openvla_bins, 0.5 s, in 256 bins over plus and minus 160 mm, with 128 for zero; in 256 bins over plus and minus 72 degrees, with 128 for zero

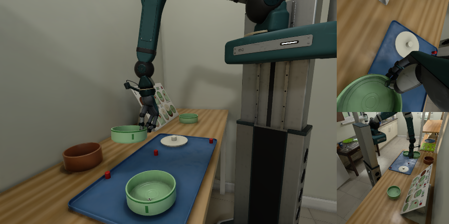R -99 70 683, -31 91 -26, 60 40 69, 2, tips 15 38 124, 24 55 125, 7 55 125. Base. Camera 327, -5 -98 -22

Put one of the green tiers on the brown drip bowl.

35 129 119 133 163 131 0 128 128 128 128 128 128 128 128 128 128 128 128
